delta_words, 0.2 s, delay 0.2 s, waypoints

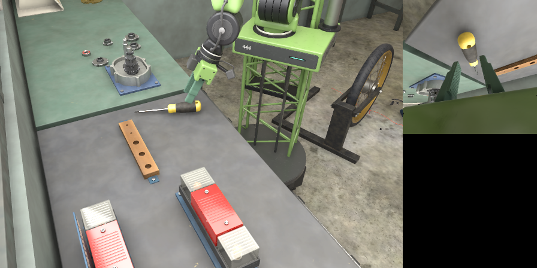R -42 589 882, -43 90 -5, 10 0 -99, 41. Base. Camera 1566, 0 64 77, 100 0 0

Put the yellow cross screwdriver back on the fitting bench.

R up 68 tipaway 0 B500500500
